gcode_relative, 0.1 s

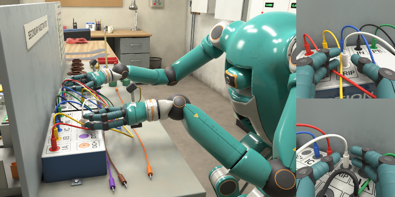R 734 -189 882, 90 43 -10, 44 -90 8, 17, tips 0 -18 146, 12 16 146, -12 18 147. L 662 146 897, 99 -11 -10, -12 -99 -9, 18, tips 0 18 146, 12 -17 146, -12 -18 147. Base. Camera 667 805 1189, -22 -91 -34, -97 23 1

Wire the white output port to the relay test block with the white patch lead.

T1 G91 G1 X-7.5 Y-3.6 Z16.2 A0.0 B0.0 C0.0 S16.9
T1 M100 (middle) 0.0 -1.3 -0.2
T2 G91 G1 X-11.0 Y2.4 Z13.2 A3.2 B3.2 C-2.1 S17.6
